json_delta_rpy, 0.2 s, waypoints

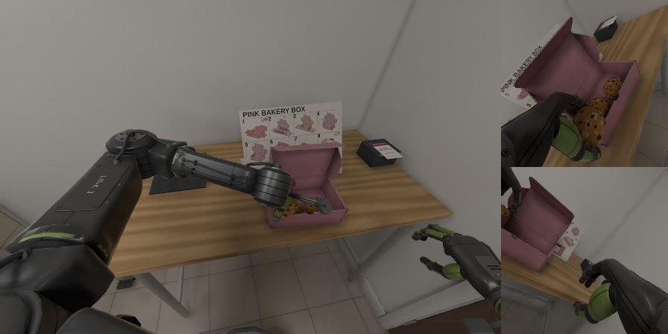R 412 -315 987, 52 13 -84, 82 22 54, 35, tips 15 22 124, 24 72 125, 7 71 125, -10 40 67, -21 39 60. L 448 31 979, 5 3 -100, -99 12 -5, 78, tips 15 -1 124, 24 -95 126, 6 -93 125, -10 -42 56, -22 -42 51. Base. Head 17 42. Camera 102 23 1430, 71 22 -67, 29 -96 0

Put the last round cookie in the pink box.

{"right": {"position": {"x": -0.3, "y": 0.7, "z": -0.7}, "rotation": {"roll": 0.1, "pitch": 0.0, "yaw": 0.0}, "thumb": {"thumb_x": 0.2, "thumb_y": 0.0, "thumb_z": 0.0}, "index": {"index_x": 0.0, "index_y": 0.1, "index_z": 0.0}, "middle": {"middle_x": 0.0, "middle_y": 0.2, "middle_z": 0.1}, "ring": {"ring_x": 0.0, "ring_y": 0.1, "ring_z": 0.0}, "little": {"little_x": 0.6, "little_y": -0.1, "little_z": -0.5}}, "left": {"position": {"x": 33.6, "y": -37.5, "z": -2.1}, "rotation": {"roll": 0.3, "pitch": -0.9, "yaw": 1.5}, "grip": 0.67, "thumb": {"thumb_x": -0.1, "thumb_y": -7.3, "thumb_z": 1.3}, "index": {"index_x": 0.0, "index_y": 5.0, "index_z": 0.8}, "middle": {"middle_x": 0.0, "middle_y": 3.0, "middle_z": -0.1}, "ring": {"ring_x": 0.7, "ring_y": 0.5, "ring_z": 0.3}, "little": {"little_x": 0.4, "little_y": 0.0, "little_z": -0.1}}, "base": {"forward": 0.0, "left": -0.4, "turn_left": 0.0}, "head": {"pan": -0.3, "tilt": 0.1}}
